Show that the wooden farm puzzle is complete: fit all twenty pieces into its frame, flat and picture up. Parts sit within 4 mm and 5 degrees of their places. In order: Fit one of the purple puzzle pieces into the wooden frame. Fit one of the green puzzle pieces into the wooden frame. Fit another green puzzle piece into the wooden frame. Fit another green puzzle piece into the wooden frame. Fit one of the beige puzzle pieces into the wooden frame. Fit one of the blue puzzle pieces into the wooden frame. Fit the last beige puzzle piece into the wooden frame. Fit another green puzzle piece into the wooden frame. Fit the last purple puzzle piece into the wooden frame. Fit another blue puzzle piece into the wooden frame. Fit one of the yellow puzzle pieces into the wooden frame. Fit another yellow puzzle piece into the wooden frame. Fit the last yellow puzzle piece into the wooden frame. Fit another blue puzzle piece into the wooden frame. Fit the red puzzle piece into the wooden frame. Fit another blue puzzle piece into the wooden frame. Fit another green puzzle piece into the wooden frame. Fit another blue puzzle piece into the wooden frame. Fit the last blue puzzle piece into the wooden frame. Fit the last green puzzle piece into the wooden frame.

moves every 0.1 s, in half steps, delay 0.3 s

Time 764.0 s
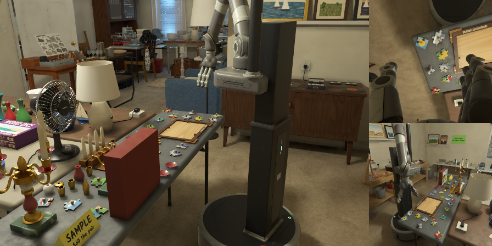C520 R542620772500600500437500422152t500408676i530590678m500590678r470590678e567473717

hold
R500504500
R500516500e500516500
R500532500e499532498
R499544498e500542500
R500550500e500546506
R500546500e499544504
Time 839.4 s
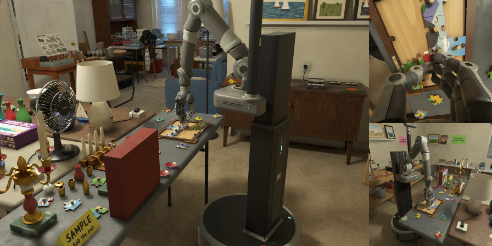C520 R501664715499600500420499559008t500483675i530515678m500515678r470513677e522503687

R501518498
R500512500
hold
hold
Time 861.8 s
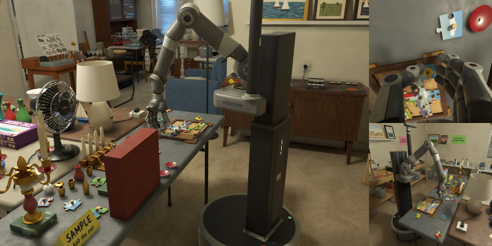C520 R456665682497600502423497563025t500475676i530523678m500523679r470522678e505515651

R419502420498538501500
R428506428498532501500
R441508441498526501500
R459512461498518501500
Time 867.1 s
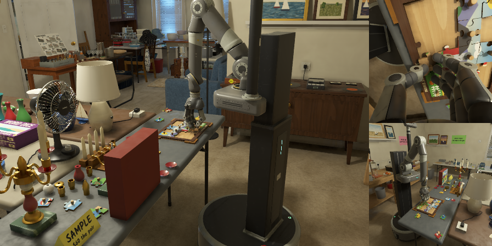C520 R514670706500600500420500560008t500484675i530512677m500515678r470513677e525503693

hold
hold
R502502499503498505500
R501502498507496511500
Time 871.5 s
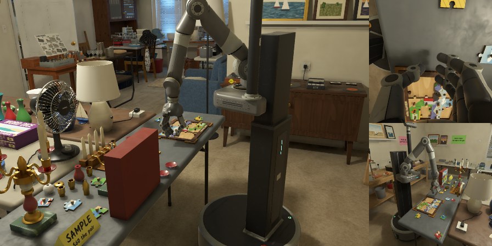C520 R479665657498600501405498532024t500475676i530522678m500523678r470523678e515504648

R437506415498486501500e487532450
R449508433498488501500e485530465
R466512455500492500500
R481514476498496501500
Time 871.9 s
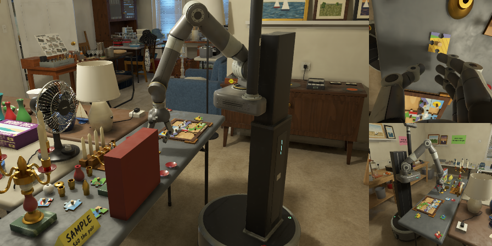C520 R463666636500600500402500519024t500475676i530522678m500523678r470523678e513511633

R493512489498498501500
R498506499
hold
hold
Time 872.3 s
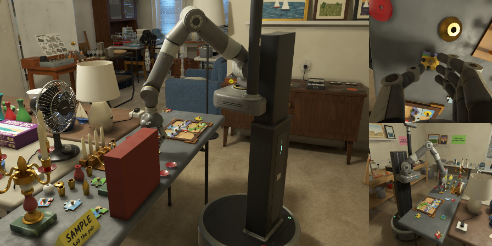C520 R458669629500600500401500515024t500475676i530522678m500523678r470523678e510516630

hold
R502508501t500502500i500498500m500498500r500498500
R502518499t500503499i500499500r500499500
R502522499t500504500i500498500m500496500r500497500
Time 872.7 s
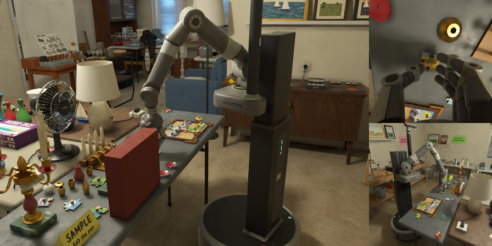C520 R458669629500600500401500515024t500475676i530522678m500523678r470523678e510516630

R500520500t500503499i500499500m500499499r500499499
R500514500t500504499i500499500m500498499r500498499
R500508500t500505500i500496500m500495500r500495500
R500504500m500496501r500497501
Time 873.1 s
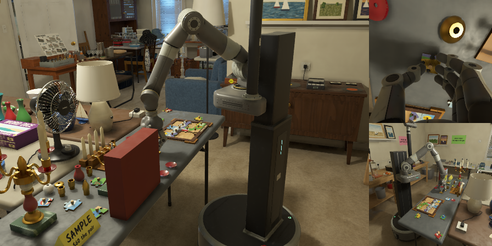C520 R458673629500600500401500515018t500478676i530521678m500520678r470521678e508519630

Ri500496501m500496501r500497501
Rt500503500i500496500m500496500r500495500
Rt500500501i500499500m500499499r500499500
Rt500503499m500498499r500499499
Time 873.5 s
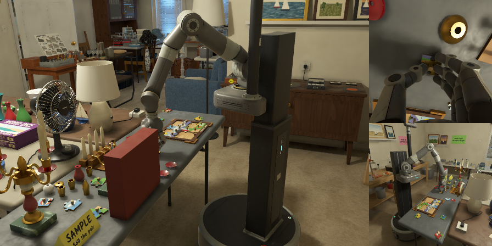C520 R458675629500600500401500515010t500483676i530517678m500516679r470517678e507520630

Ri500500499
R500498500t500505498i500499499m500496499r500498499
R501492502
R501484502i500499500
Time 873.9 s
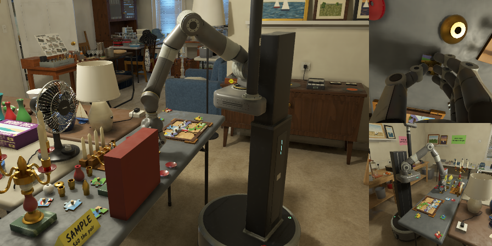C520 R458675629500600500401500515009t500483676i530516678m500516678r470515677e507520630

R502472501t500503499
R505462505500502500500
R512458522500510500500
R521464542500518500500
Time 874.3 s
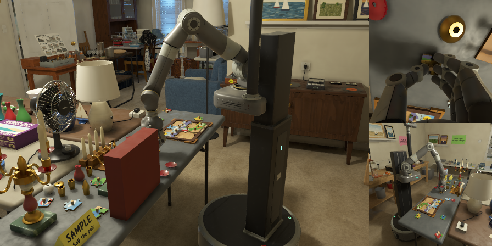C520 R458671630500600500401500515008t500485675i530515677m500516679r470514677e509517630

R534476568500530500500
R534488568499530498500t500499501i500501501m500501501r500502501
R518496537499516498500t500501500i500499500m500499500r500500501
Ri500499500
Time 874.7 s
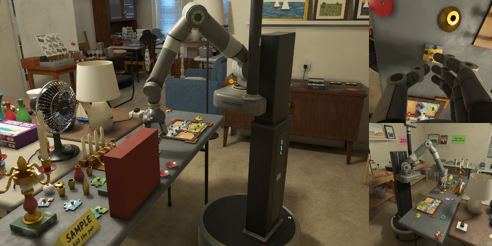C520 R463663639499600500404499529002t500487675i530515677m500512677r470513677e514509635

Rt500498501i500498500m500501500
R499502496500498500500t500491501i500505500m500508500r500505500
R492506486500494500500t500488501i500508500m500511500r500509500
R482514470500490500500
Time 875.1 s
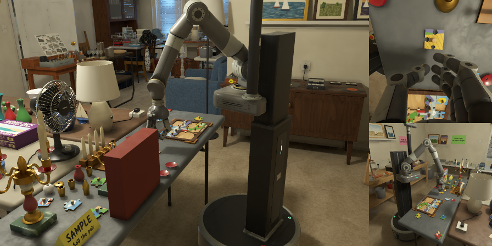C520 R465663643500600500407500536001t500487675i530514678m500512678r470514678e514508637

R475522453500484500500
R472524447500482500500
R476518455501486502500
R483512467501490502500
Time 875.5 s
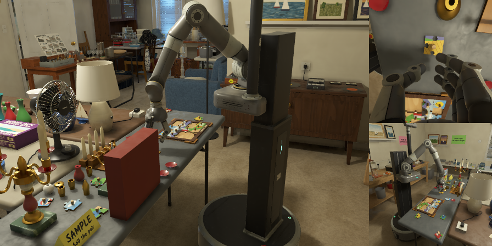C520 R462666637500600499404500528023t500476676i530521678m500522678r470522678e512512634

R492506486500494500500
hold
hold
R502500499
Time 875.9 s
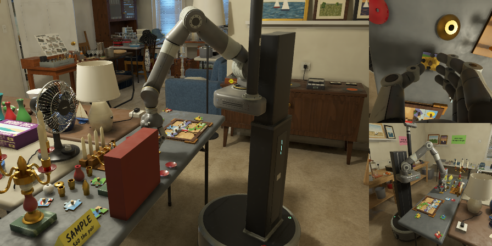C520 R458669629500600500402500520024t500475676i530522678m500523678r470523678e510516630

R502502499t500501499i500501500
R500510500t500504499i500499500m500499500r500498500
R501518502t500504500i500496500m500496500r500496500
R501522502t500502500i500499500m500499500r500499500
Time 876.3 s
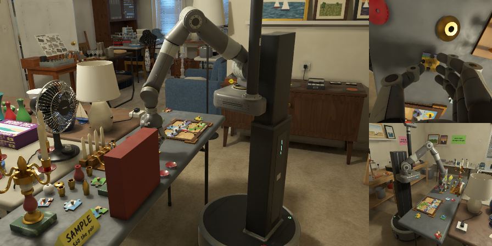C520 R458669629500600500402500520024t500475676i530522678m500523678r470523678e510516630

R500520500r500499500
R500514500t500504500i500496500m500496500r500495500
Rr500495500
R500502500t500504500r500495500
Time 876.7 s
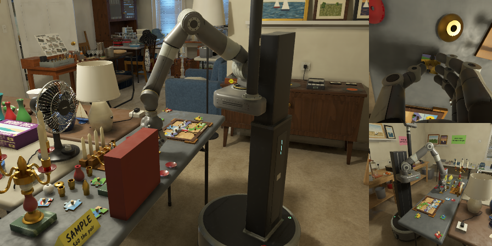C520 R458674630500600500402500520019t500478676i530521678m500521678r470521678e507519630

Rt500504500i500496500m500496500r500496500
Rt500500501i500501500m500501500r500499500
Rt500503499i500499500m500499500r500498499
Rt500503499i500499500m500498500
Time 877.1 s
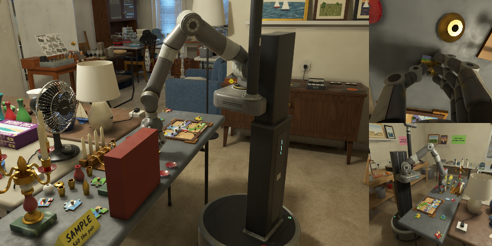C520 R458675630500600500402500520011t500482676i530516678m500517678r470515678e507520630

Rr500498500
Rt500503499r500499500
Ri500499500m500498499r500499500
Ri500499500
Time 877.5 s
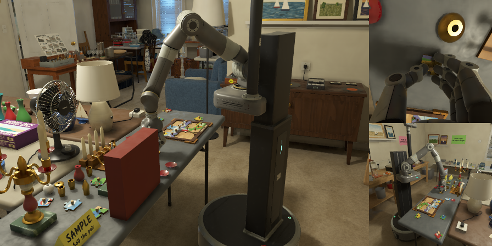C520 R458675630500600500402500520009t500484675i530515678m500516678r470513677e507520630

Rm500497499r500499500
hold
hold
R500492500
R500482500t500503499
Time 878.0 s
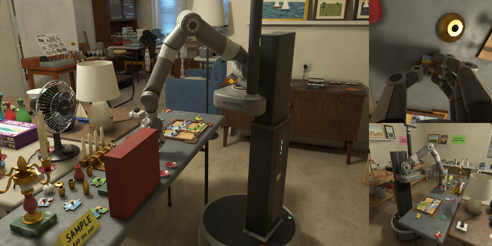C520 R458675630500600500402500520008t500484675i530514678m500516678r470512678e507520630

R502470501
R506462507500502500500
R512460522500510500500i500499500
R521464542500518500500
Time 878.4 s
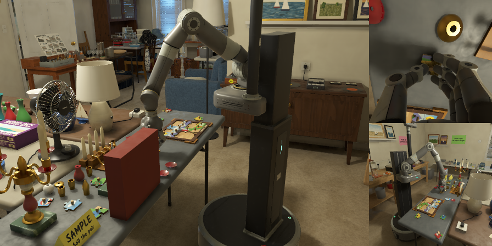C520 R458671630500600500402500520008t500485675i530514678m500516678r470512678e509517630

R534476568500528500500
R543488588500538500500
R551496600499544498500
R555498608499546498500
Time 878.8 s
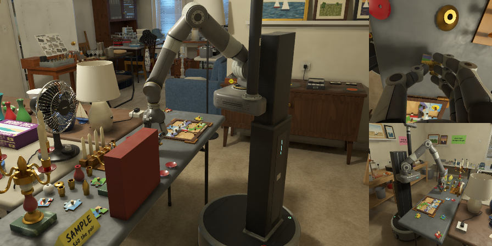C520 R463663639499600500406499533008t500485675i530513678m500516678r470512678e514509635

R555500610501548498500
R555500610502548499500e505488550
R557500609500548500500e504488557
R557500609500548500500
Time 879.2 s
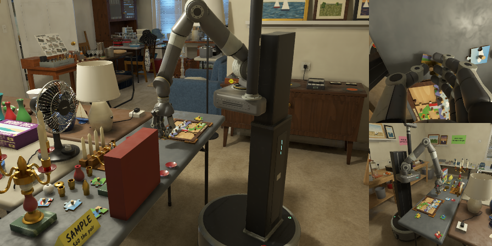C520 R475663662500600500423500564008t500485675i530513678m500516678r470512678e515505647

R555500610502546499500
R555500610501546498500
R555500610499548498500
R555500610500548500500
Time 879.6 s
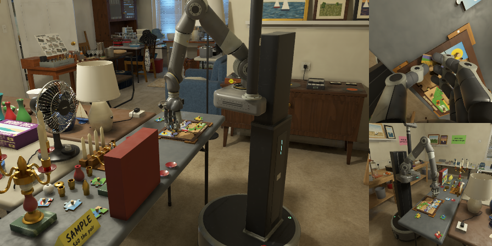C520 R487663687500600500452500588008t500485675i530513678m500516678r470512678e516503661

R557500609502548499500
R557500607502546499500
R554502604502544499500
R547504595500542500500
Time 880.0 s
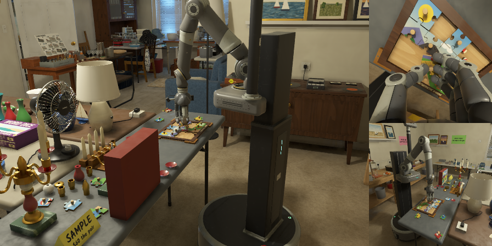C520 R500663711500600500487500599008t500485675i530513678m500516678r470512678e518503677

R538512575500532500500
R526520553502522499500
R516524529502512499500
R505524511502506499500
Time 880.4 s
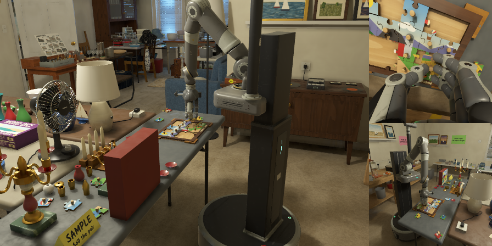C520 R510664732500600499518501598008t500485675i530513678m500516678r470512678e519506690

R501520502
R500514500
hold
Rt500502500m500496499r500499500
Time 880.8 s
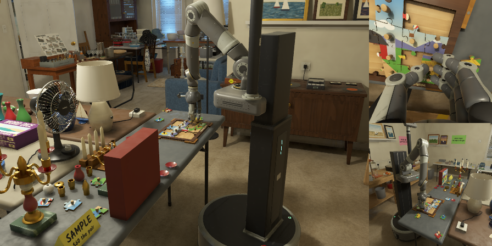C520 R512670736500600500525500597008t500485675i530513678m500516678r470512678e517510695

hold
hold
hold
R500500500504498499500
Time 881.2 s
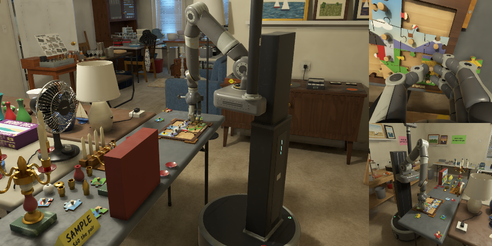C520 R512670736500600500524500597008t500485676i530513678m500516678r470511678e517511696

R501502502
R500504500
R500506500
R500508500
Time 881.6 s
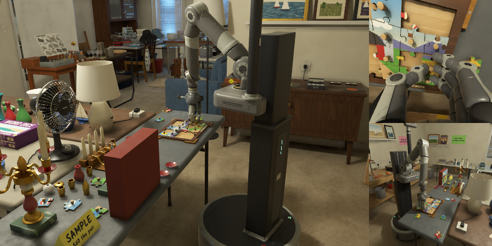C520 R512670736501600502523498597008t500485676i530513678m500516678r470511678e517511696

R500508500
R500508500i500499500m500495498
R500508500
R500506500
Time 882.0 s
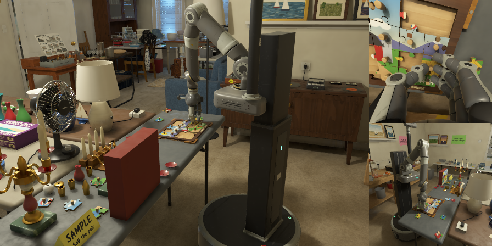C520 R512672736501600502523498597008t500485676i530513678m500516678r470511678e517512697

hold
hold
Rm500497499
Rt500501500m500499500
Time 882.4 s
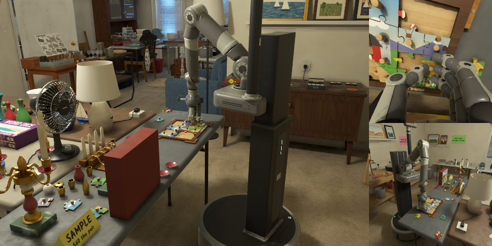C520 R512673736501600502523498597008t500484676i530512678m500516678r470511678e516513698

Rt500499500i500501500m500501500r500501500
Rt500498500i500503500m500502500r500503500
Rt500496500i500504500m500503500r500504500
Rt500495500i500505500m500504500r500505500
Rt500492500i500508500m500506500r500509500
Rt500494500m500504500
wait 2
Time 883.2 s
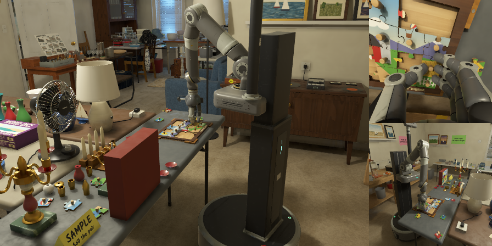C520 R512673736501600502523498597016t500480676i530516678m500520678r470515678e516513698

hold
hold
hold
R500494500
R501486502
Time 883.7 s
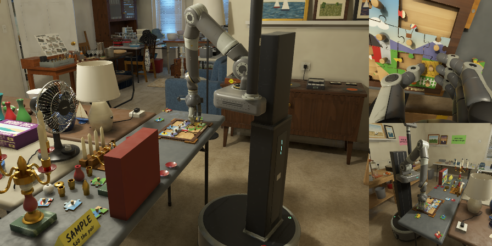C520 R512673736501600502523498597024t500475676i530522678m500523678r470522678e516513698

R503478503
R505472511
R509472529498498501500e506490492
R517476551498496501500
R526486576498494501500
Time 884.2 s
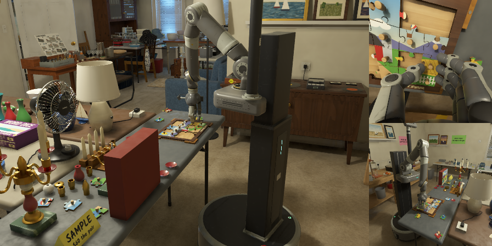C520 R513670737501600502523498597024t500475676i530522678m500523678r470522678e518510695

R532496591498494501500
R531504587498494501500
R527508573500494500500
R517510551500496500500
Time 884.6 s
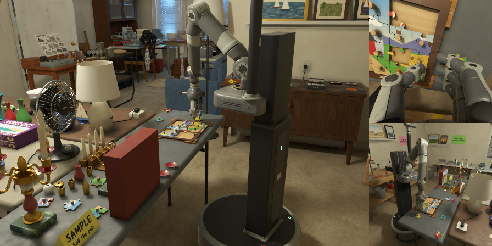C520 R517665750500600501520499598024t500475676i530522678m500523678r470522678e521511702

R509514529500498500500
R505512513
R502508501
R500504500
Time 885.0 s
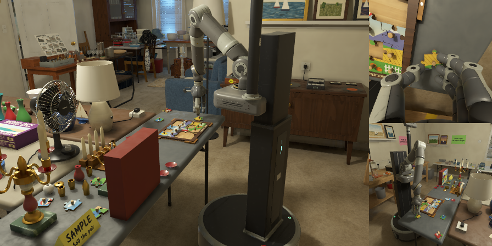C520 R522667764500600499516501599024t500475676i530522678m500523678r470522678e522516711

hold
hold
hold
R500508500t500502499m500498499
